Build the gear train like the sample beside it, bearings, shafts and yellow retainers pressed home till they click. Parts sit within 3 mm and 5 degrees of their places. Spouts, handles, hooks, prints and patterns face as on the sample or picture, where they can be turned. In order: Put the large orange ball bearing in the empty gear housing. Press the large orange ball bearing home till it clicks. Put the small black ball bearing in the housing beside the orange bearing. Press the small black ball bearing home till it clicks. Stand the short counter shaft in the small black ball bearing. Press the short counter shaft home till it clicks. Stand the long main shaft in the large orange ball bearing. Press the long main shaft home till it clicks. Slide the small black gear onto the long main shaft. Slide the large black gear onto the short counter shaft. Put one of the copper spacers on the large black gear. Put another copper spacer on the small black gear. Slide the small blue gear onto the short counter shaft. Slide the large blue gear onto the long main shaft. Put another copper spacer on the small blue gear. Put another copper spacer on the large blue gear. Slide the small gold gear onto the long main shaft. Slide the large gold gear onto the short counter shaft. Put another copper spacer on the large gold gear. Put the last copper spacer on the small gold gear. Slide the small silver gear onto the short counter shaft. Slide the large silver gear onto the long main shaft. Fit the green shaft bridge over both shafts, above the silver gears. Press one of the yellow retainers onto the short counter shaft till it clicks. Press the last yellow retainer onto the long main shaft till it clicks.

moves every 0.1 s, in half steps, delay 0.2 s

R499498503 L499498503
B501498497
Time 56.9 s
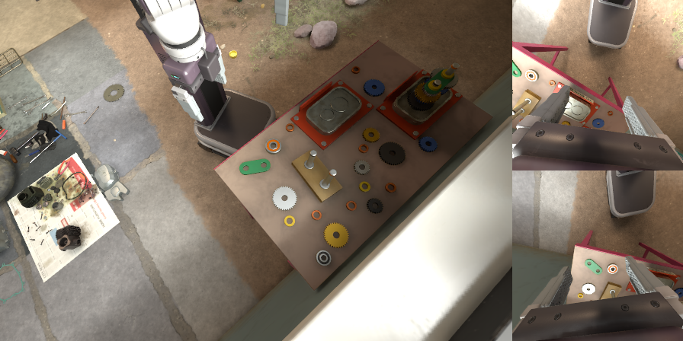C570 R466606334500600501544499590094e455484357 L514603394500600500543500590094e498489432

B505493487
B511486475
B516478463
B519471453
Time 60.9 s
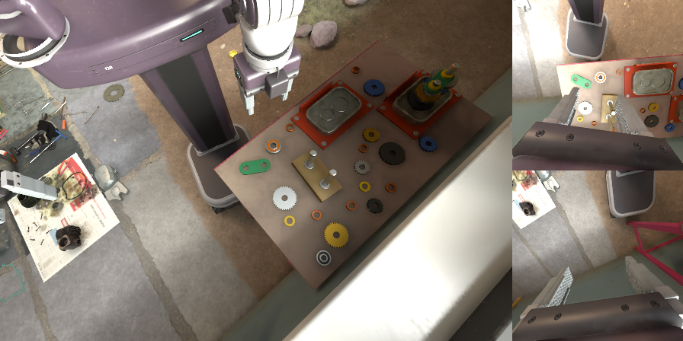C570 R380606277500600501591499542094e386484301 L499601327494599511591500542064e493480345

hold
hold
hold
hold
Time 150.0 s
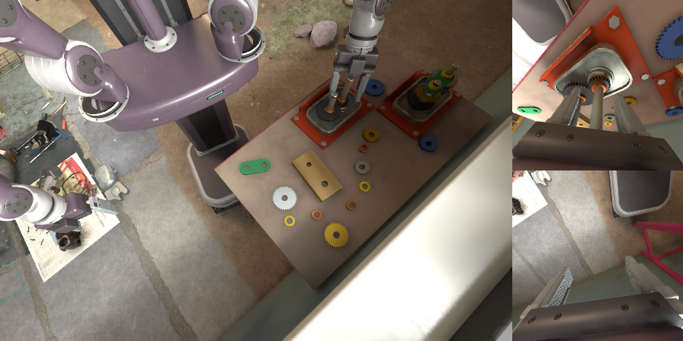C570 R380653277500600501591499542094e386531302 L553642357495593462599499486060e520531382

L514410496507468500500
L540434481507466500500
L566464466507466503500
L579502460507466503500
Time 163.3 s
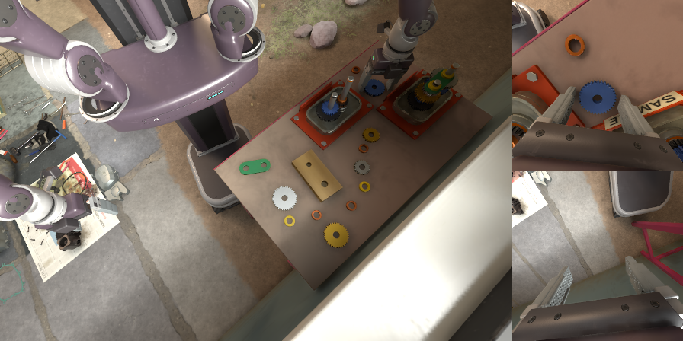C570 R380653277500600501591499542094e386531302 L583658378500600500600500501076e541545380

L497498499500500500460
L498498501500500500460
L498498501500500500460
L498498501499500498490
L498492501499500498490
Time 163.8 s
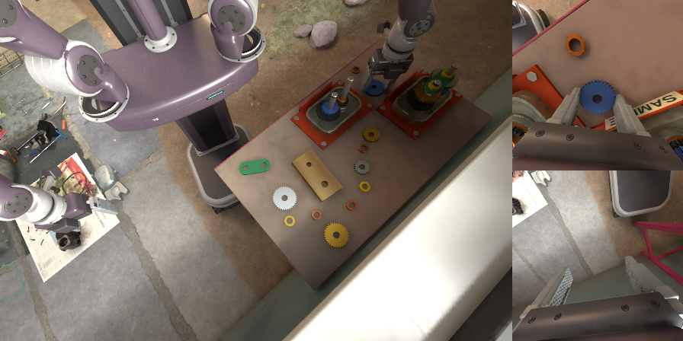C570 R380653277500600501591499542094e386531302 L583658378500600500600500501059e541545380

L498480501500500500490
L499454498500504500500
L496428498500510500500
L487408494500516500500
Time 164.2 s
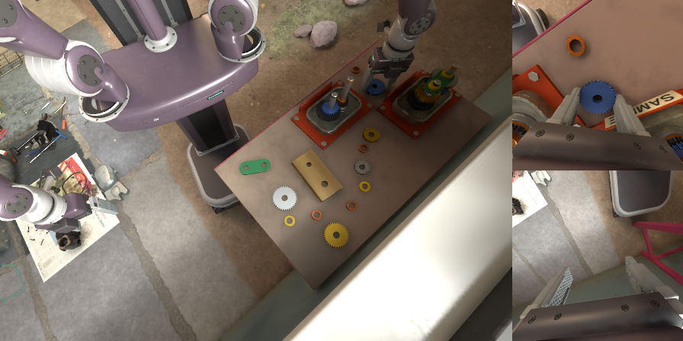C570 R380653277500600501591499542094e386531302 L583657378501600500600499501059e540544380

L478400488500518500500
L464402478501518502500
L447412470501520502500
L431430461500520500500
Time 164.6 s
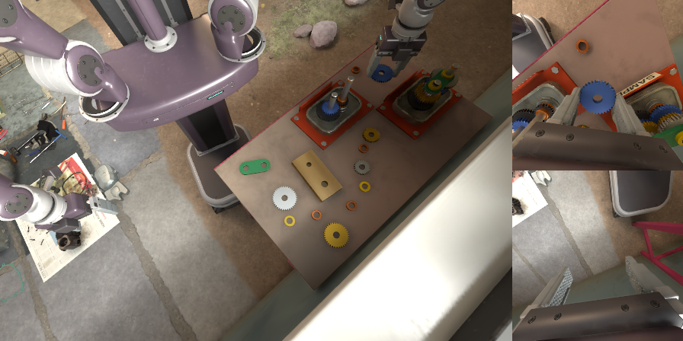C570 R380653277500600501591500542094e386531302 L580639376501600500600499491059e531532380

L419450453498518501500
L417468454499518503500
L427484459499516503500
L444494470498512501500
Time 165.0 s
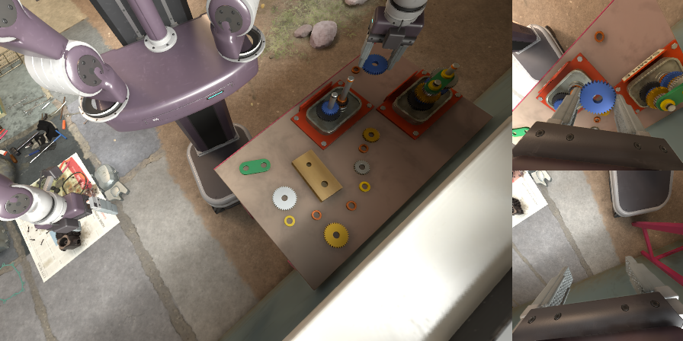C570 R380653277500600501591500542094e386531302 L566624368502600500597498477059e514521378

L463496481
L479498490498504501500
hold
hold
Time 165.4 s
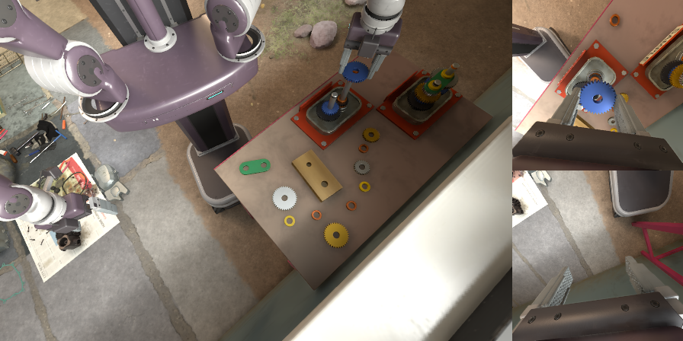C570 R380653276500600501591499542094e386531302 L554622361501600500595499468059e504518376

hold
hold
L500504500
L500512500
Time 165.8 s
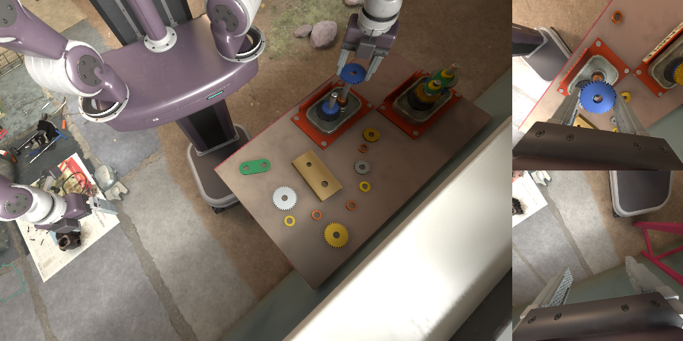C570 R380653277500600501591499542094e386531302 L553622360501600500594499467059e504518376

L500514500
L501510502
L499506503
L498504501
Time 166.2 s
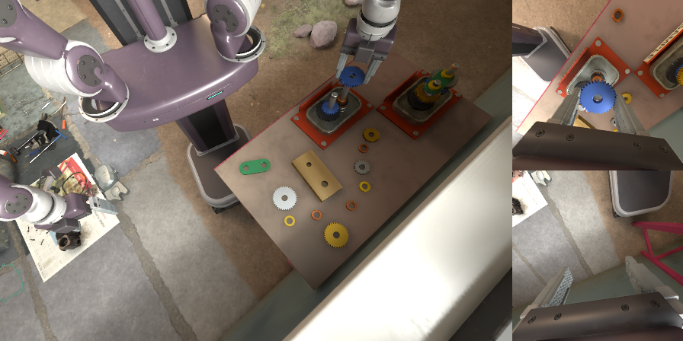C570 R380653277500600501591499542094e386531302 L553624360501600500594499467059e505519376

hold
hold
hold
L499514503
L499532503
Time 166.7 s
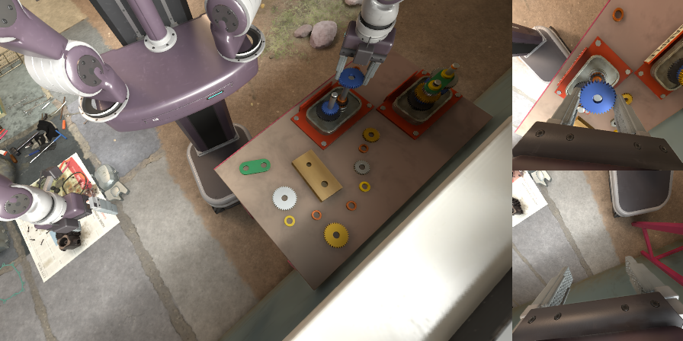C570 R380653277500600501591499542094e386531302 L553626360501600500594499467059e506519376

L500550500
L500562500
L498558501
L498548501500500500500
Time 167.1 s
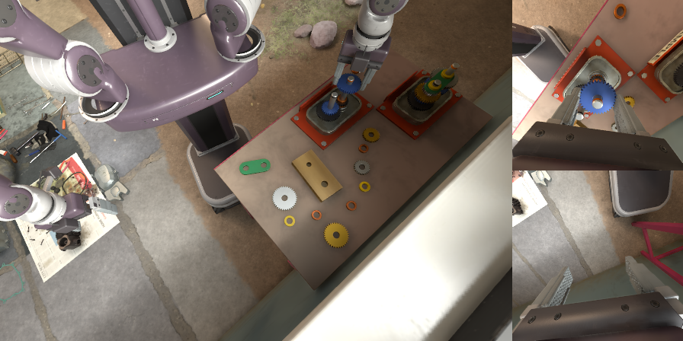C570 R380653277500600501591499542094e386531302 L553633360501600499594499467059e511522374

L498532501
L499518503
L499506503
L498500501
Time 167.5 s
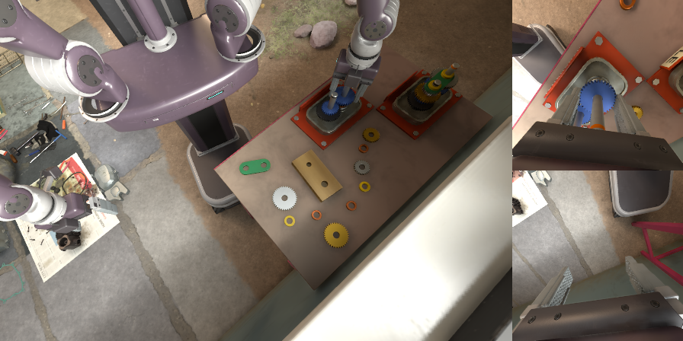C570 R380653277500600501591499542094e386531302 L553644360500600500594500467059e518528371

hold
hold
L498498501500500500513
hold
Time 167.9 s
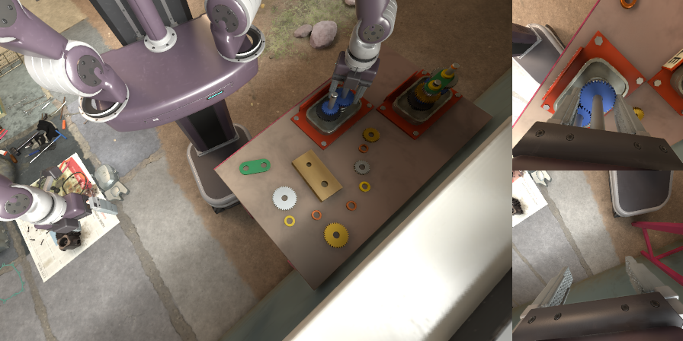C570 R380653277500600501591499542094e386531302 L553645360501600500594499467059e519528371

hold
hold
L500498500
L499486498
L493476493
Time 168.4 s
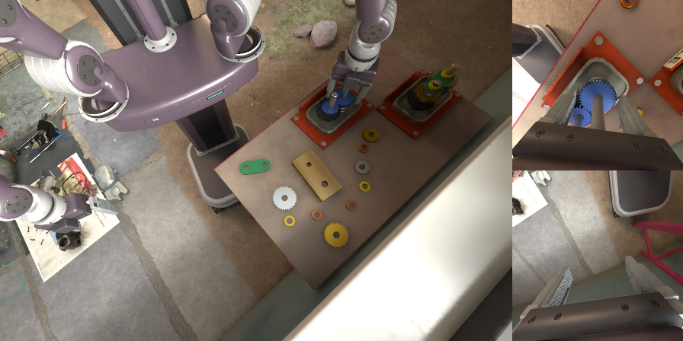C570 R380653277500600501591499542094e386531302 L553645360501600500594499467072e519528371

L474472472500498500500
L455476446
L443486428500498500500
L437498419
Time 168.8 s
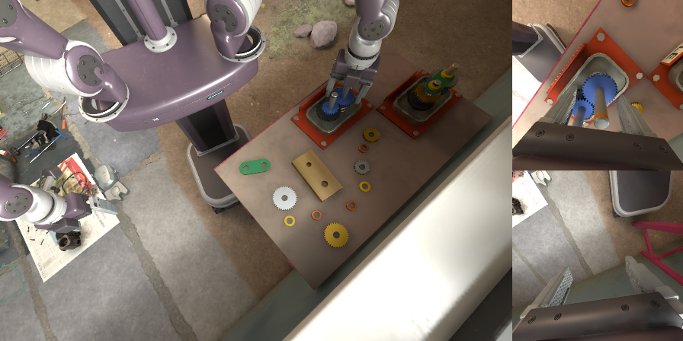C570 R380653277500600501591499542094e386531302 L550641357501600500595499468072e515526371

L439506415498498501500
L443510413498498501500
L457510406498498501500
L474510399498496501500
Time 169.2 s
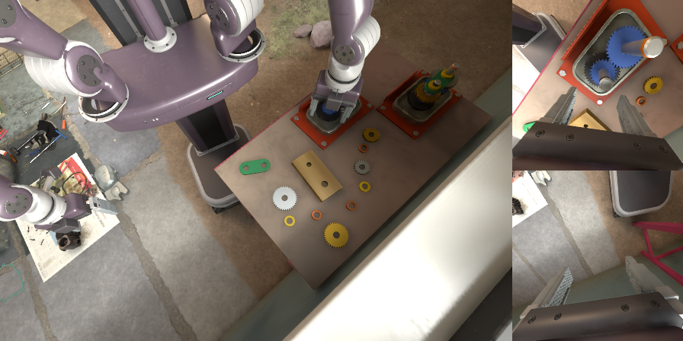C570 R380653276500600501591499542094e386531302 L537640339501600500595499469072e508524362

L497512397
L518514397497498502500
L539512403
L555512409498498501500
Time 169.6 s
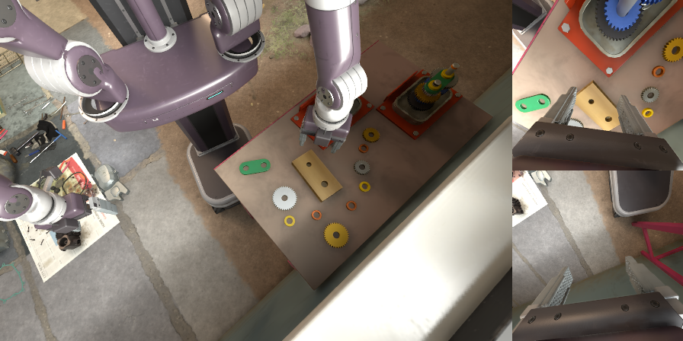C570 R380653276500600501591499542094e386531302 L532642318501600501596499471072e507529350

L562512413497496499500
L563514418
L555514428497498499500
L546516443
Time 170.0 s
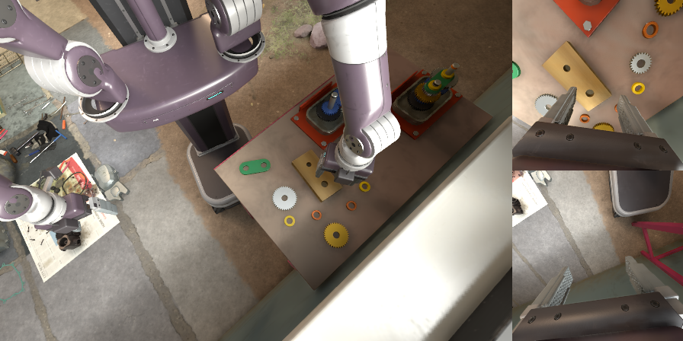C570 R380653276500600501591499542094e386531302 L542645297500600501596500473072e514540337

L532516462
L517514479
L507508493
hold
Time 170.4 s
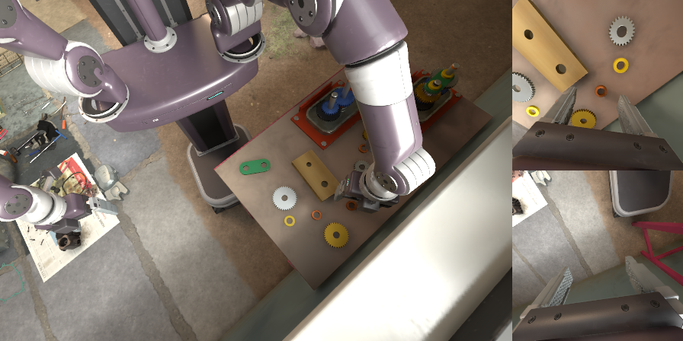C570 R380653276500600501591499542094e386531302 L552649284500600501596500474072e519551330

hold
hold
hold
L501510502500498500471
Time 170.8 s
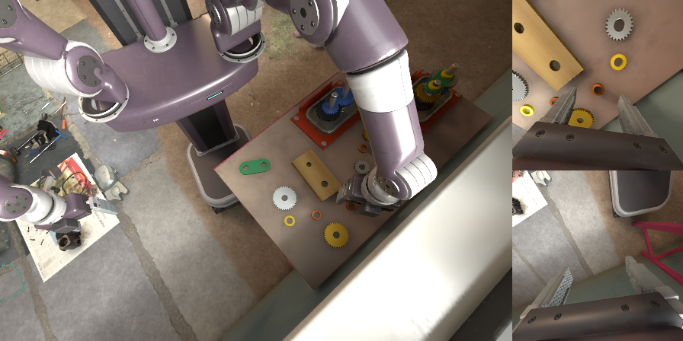C570 R380653276500600501591499542094e386531302 L553650283501600500596499474072e520552329

L501524502
L499532503
L499532503
L501522502499500498500
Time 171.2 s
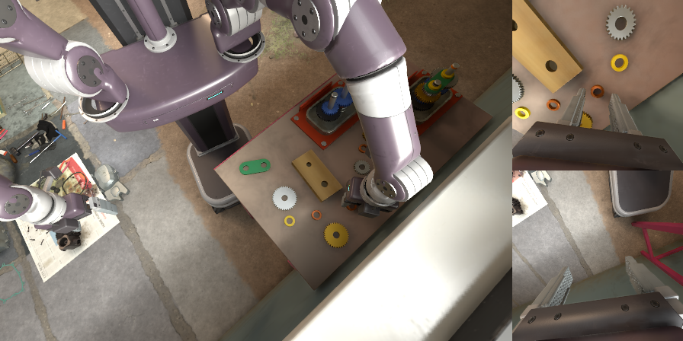C570 R380653276500600501591499542094e386531302 L553653283500600500597500475043e521554328

L499512503
L498506501
hold
hold
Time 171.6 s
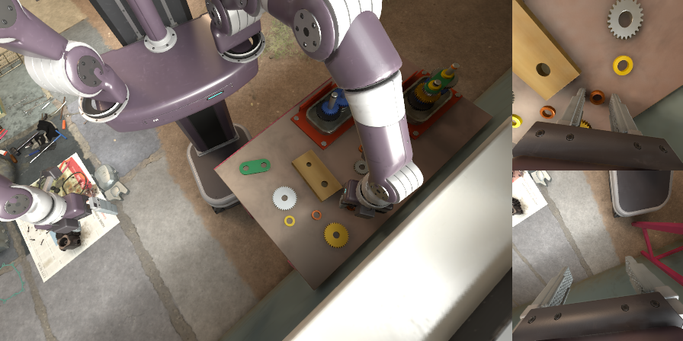C570 R380653276500600501591499542094e386531302 L553658283501600500597499475043e521557327

hold
hold
hold
L501496504
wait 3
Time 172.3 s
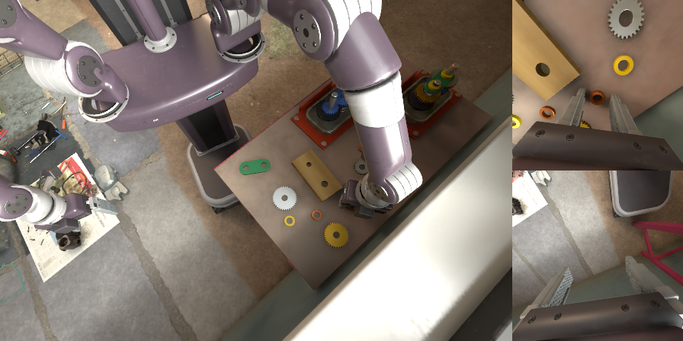C570 R380653276500600501591499542094e386531302 L553658283501600500597499475043e521557327

L500500500500500500460
L500500500500500500460
L499498503500500500469
hold
L499490503
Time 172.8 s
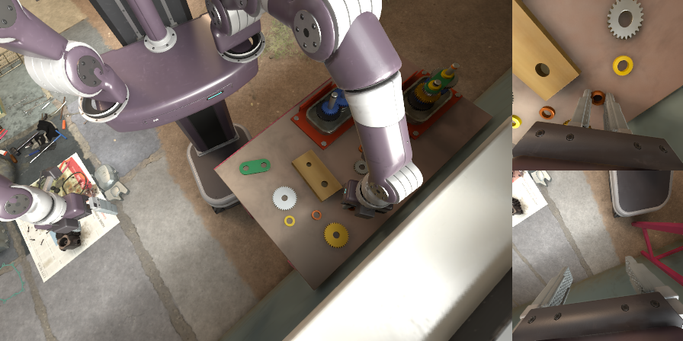C570 R380653276500600501591499542094e386531302 L553658283501600500597499475024e521557327

L499480506
L497466521500502500500
L494450545
L489442567500502500500
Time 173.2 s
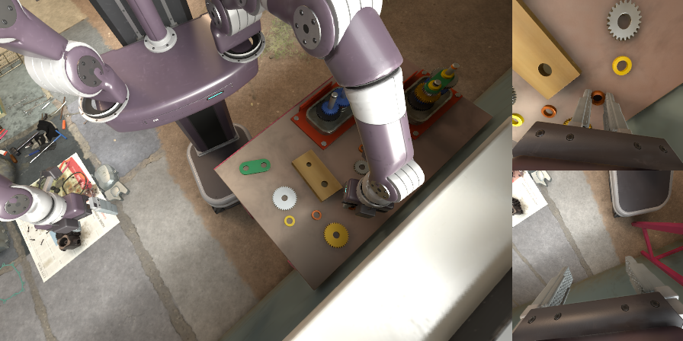C570 R380653276500600501591499542094e386531302 L553656283501600500597499475024e521556328

L486442584
L484446592501502502500
L485450594501504502500
L486452595
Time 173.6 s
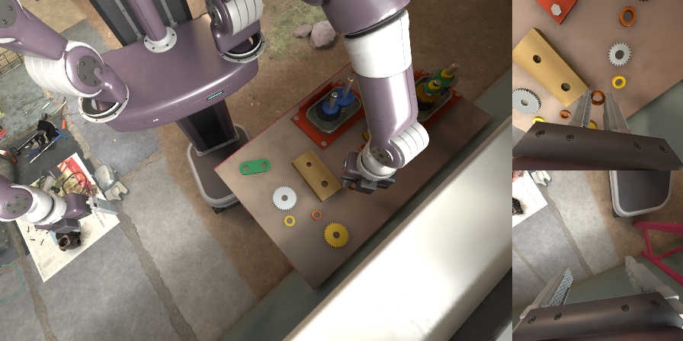C570 R380653277500600501591499542094e386531302 L551645297502600499596498473024e518542338

L485452596503502501500
L485454596503502501500
L483456598503504501500
L483458598
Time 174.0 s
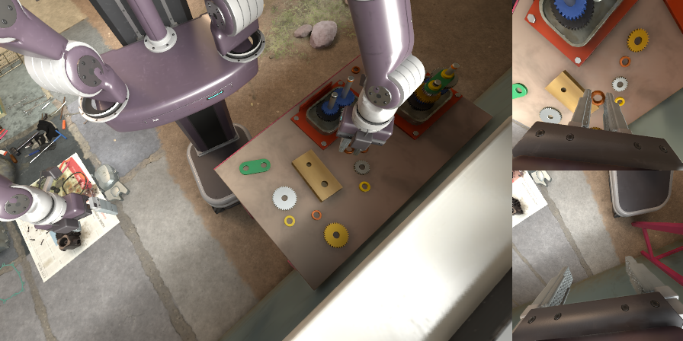C570 R380653276500600501591499542094e386531302 L548634317502600498596498471024e512529353

L486462598503502501500
L487472593503502501500
L486484581503502501500
L491498559503502501500
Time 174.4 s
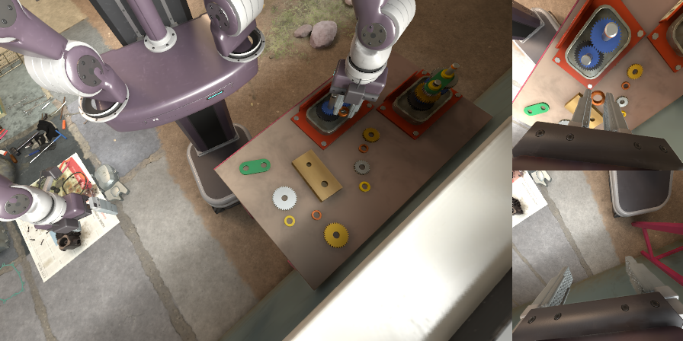C570 R380653276500600501591499542094e386531302 L545626338502600499595498469024e504520368

L495510532
L499512513
L499506506
hold
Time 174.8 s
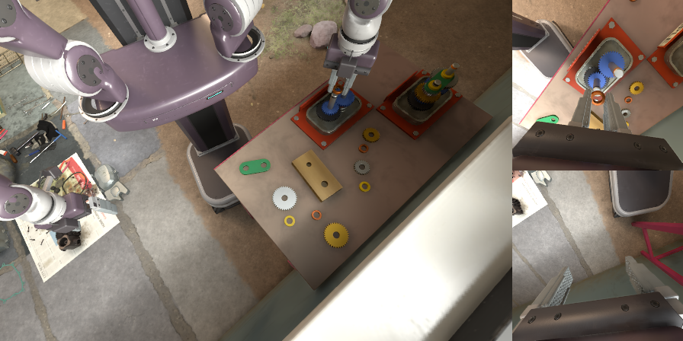C570 R380653277500600501591499542094e386531302 L543625351501600500595499468024e500518374

hold
hold
L501508502
L500516500498502501500
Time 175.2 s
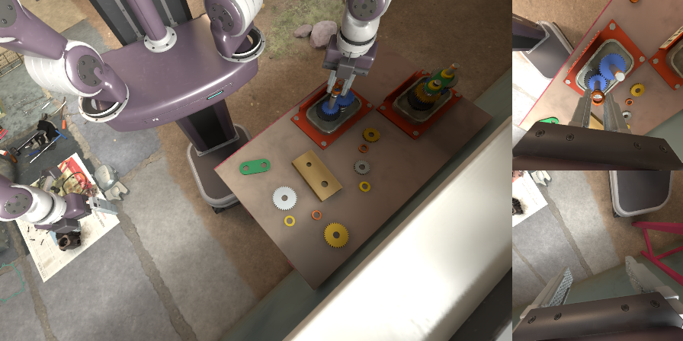C570 R380653277500600501591499542094e386531302 L543626352501600500595499468024e501518374

L500514500
L501510502500500500500
L499508503
L498506501
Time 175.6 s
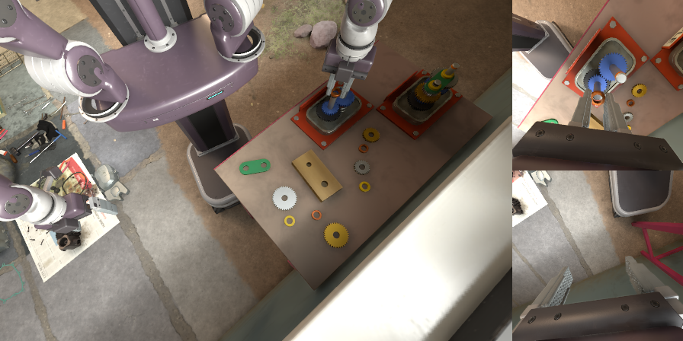C570 R380653277500600501591499542094e386531302 L543629351501600499594499467024e502519373

hold
hold
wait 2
L498500501
L497500499
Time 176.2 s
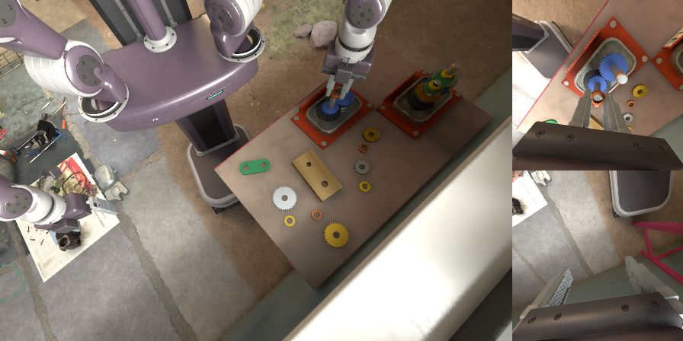C570 R380653277500600501591499542094e386531302 L543629351501600500594499467024e503519372

L497500499
L498500501
L499500503
L501500502
L501500502
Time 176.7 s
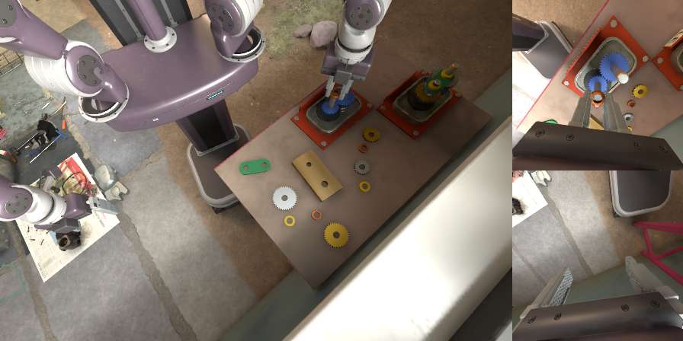C570 R380653277500600501591499542094e386531302 L543630351501600500594499467024e503519372

hold
hold
L498508501
L498520501
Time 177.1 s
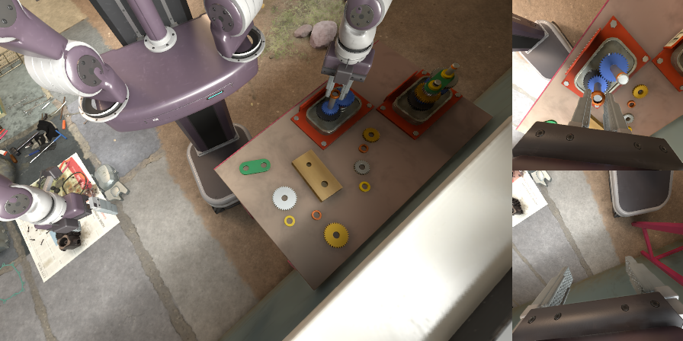C570 R380653277500600501591499542094e386531302 L543630351501600500594499467024e503520372

L500534500
L501542502
L501540502
L500532500
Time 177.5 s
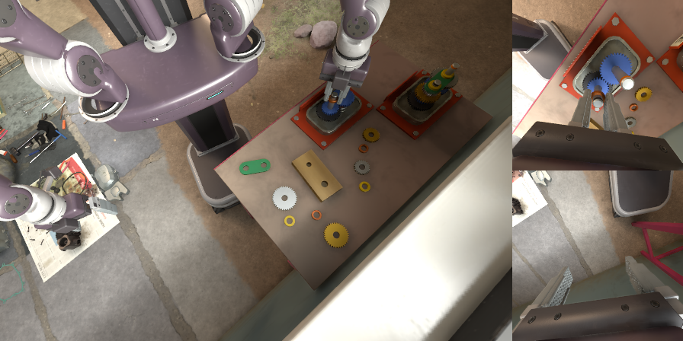C570 R380653277500600501591499542094e386531302 L543636351501600500594499467024e506521371

L498520501
L499512503
hold
hold
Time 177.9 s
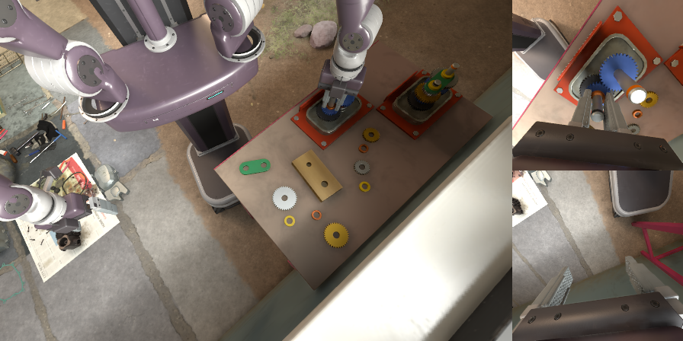C570 R380653276500600501591499542094e386531302 L543642351501600500594499467024e511525368

hold
L498498501500500500518
hold
hold
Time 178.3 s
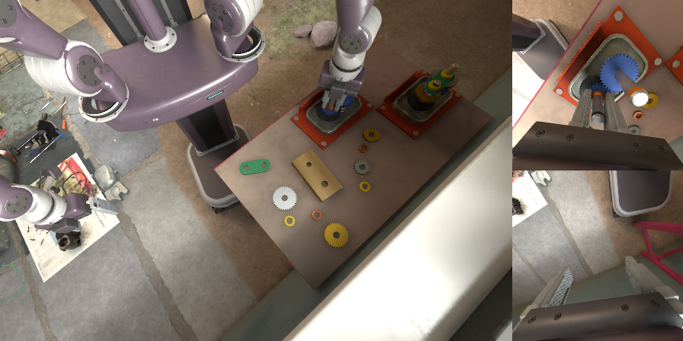C570 R380653277500600501591499542094e386531302 L543643351501600500594499467027e512526368

hold
L500492500
L500480500
L499458503
L501430504500502500500
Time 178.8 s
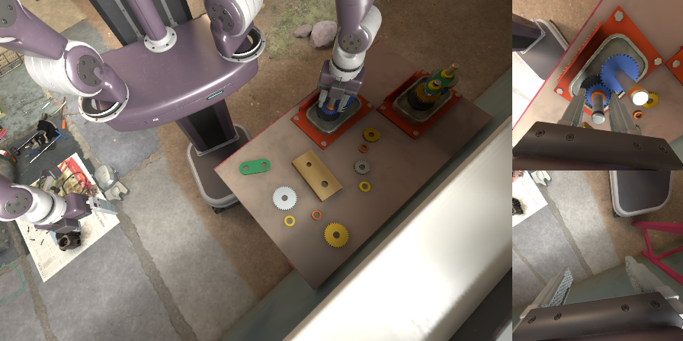C570 R380653277500600501591499542094e386531302 L543642351501600500594499467042e511525368

L509412513500504500500
L519406528500504500500
L530432549501504502500
L545476571501504502500
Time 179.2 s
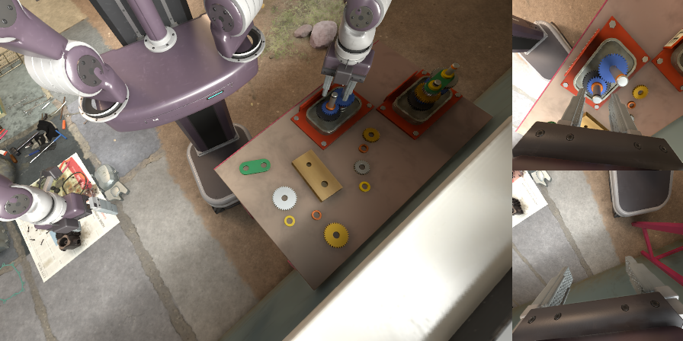C570 R380653276500600501591499542094e386531302 L544628352501600500594499466042e502519373

L551518581501504502500
L551548581500504500500
L548562576502504499500
L544568574502504499500
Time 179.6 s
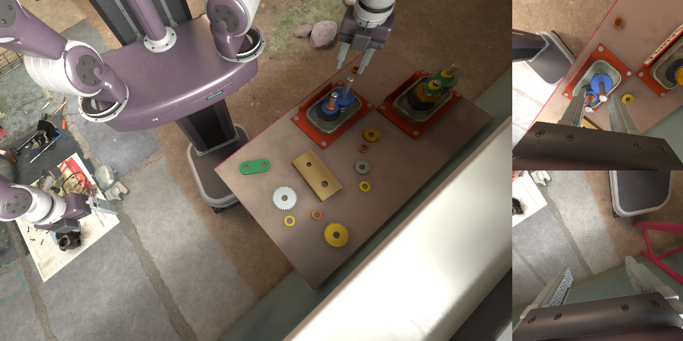C570 R380653277500600501591499542094e386531302 L552622366500600499593500463042e503517379

L544568574502504499500
L544570574502504499500
L540564567503504498500
L533554557503504498500
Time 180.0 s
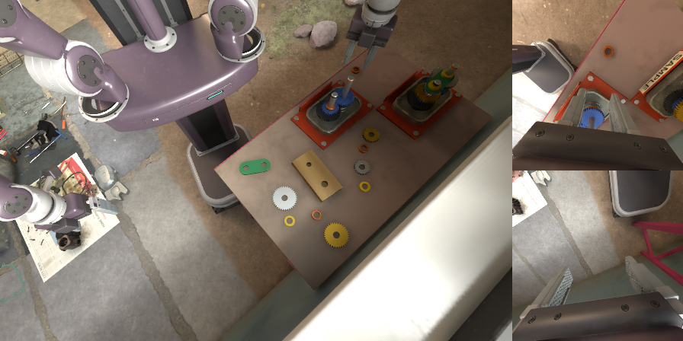C570 R380653277500600501591499542094e386531302 L562636382499600499592500460042e519525384

L524540544
L516528528501502497500
L508514516
L502504506
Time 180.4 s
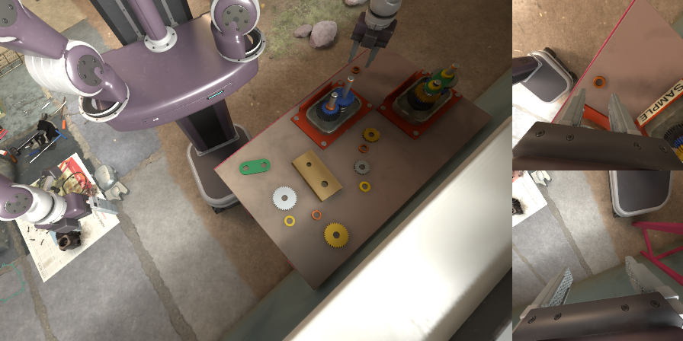C570 R380653277500600501591499542094e386531302 L570648395499600500591500458042e530534390

hold
hold
hold
hold
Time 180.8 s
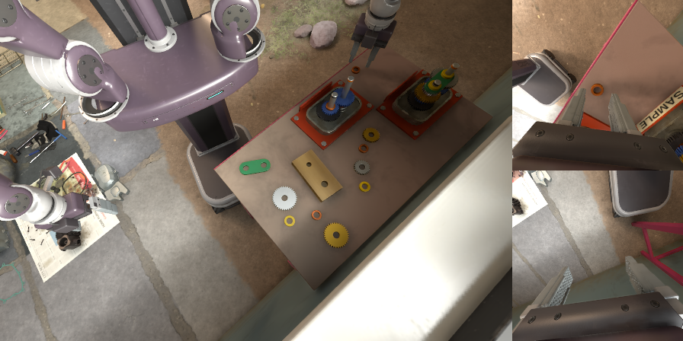C570 R380653277500600501591499542094e386531302 L571650396500600500590500457042e532536391

hold
L500500500
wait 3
L497510499
L497524499
L497532499
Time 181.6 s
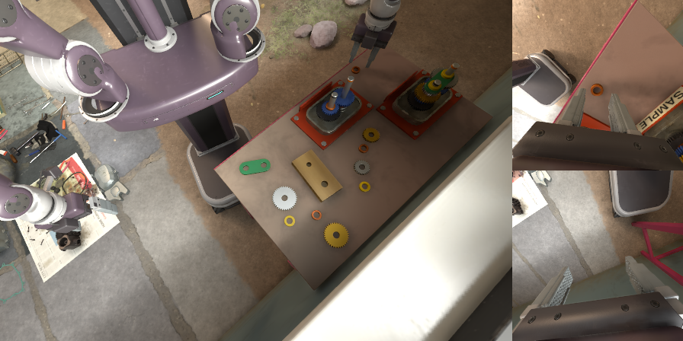C570 R380653277500600501591499542094e386531302 L571650396501600500590499457042e532536391

L498532501
L498522501
L498512501
hold
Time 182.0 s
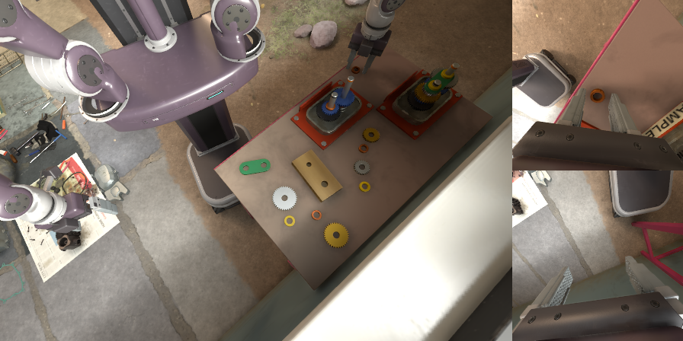C570 R380653277500600501591499542094e386531302 L571657396500600500590500457042e535540391

L497500499
hold
hold
L500500500500500500460
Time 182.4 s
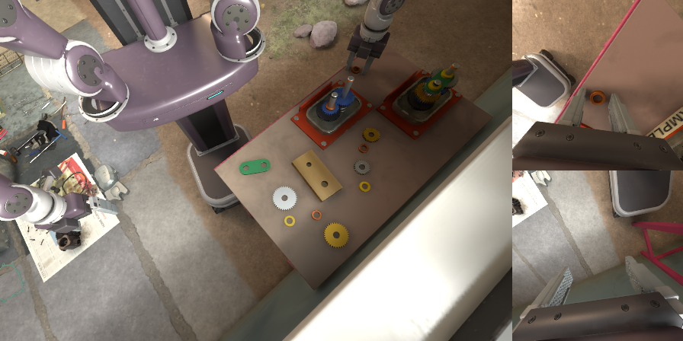C570 R380653277500600501591499542094e386531302 L571659396500600500590499457042e536542392

L500500500500500500460
L498498501500500500470
hold
L498496501
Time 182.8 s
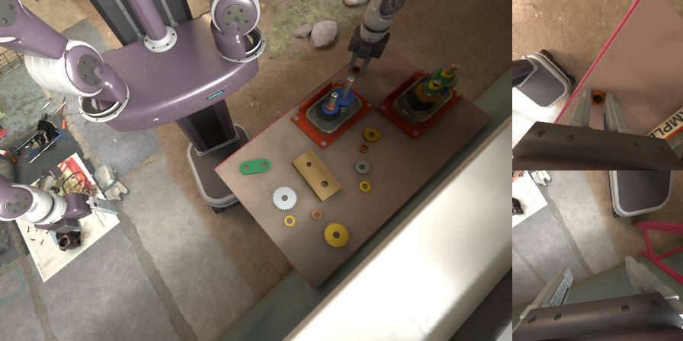C570 R380653277500600501591499542094e386531302 L571659396500600500590500457024e536542391

L498486497
L495474489
L484454472
L477438455500502500500
L470428443500504500500
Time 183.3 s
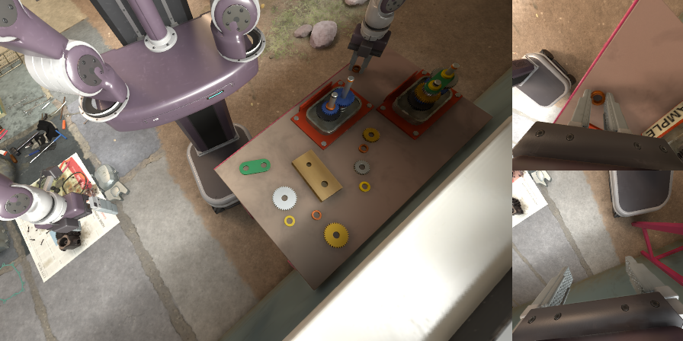C570 R380653277500600501591499542094e386531302 L571656395500600500590500457024e534539391

L467422436498504501500
L466422434498504501500
L466424434498504501500
L465426432498504504500
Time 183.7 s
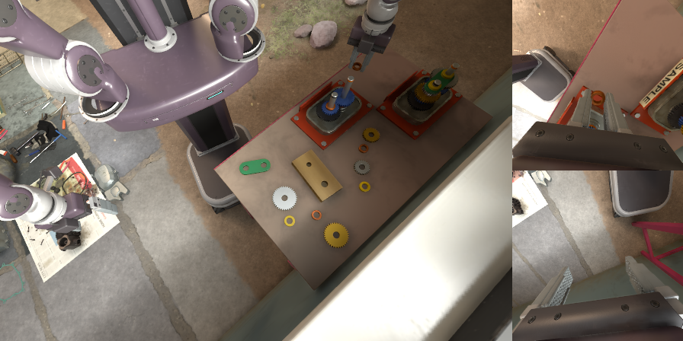C570 R380653277500600501591499542094e386531302 L565641383501600500589499455024e522528384

L465430432498504504500
L468444437498504501500
L471462445
L480488463
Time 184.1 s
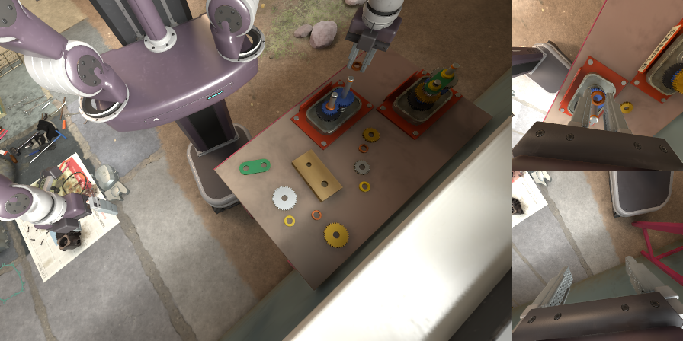C570 R380653277500600501591499542094e386531302 L557625369501600500588499453024e508519378

L491506482
L498508494
hold
hold
